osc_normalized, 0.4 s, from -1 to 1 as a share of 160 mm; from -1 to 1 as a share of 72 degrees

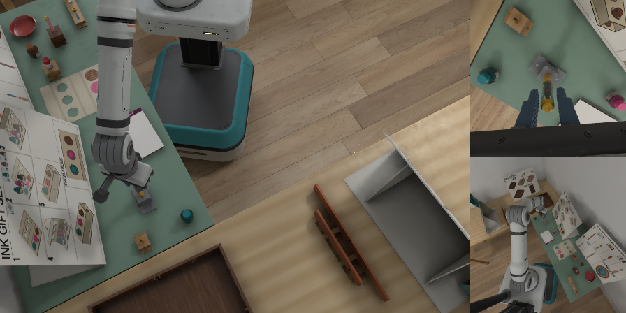R 679 1 129, 0 0 -100, -23 -97 0, 25. Base. Camera 1018 297 1206, -38 -5 -92, -13 99 0

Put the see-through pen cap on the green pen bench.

[0.001, -0.002, 0.000, 0.000, -0.001, -0.550, 0.55, 0.000, 0.000, 0.000]
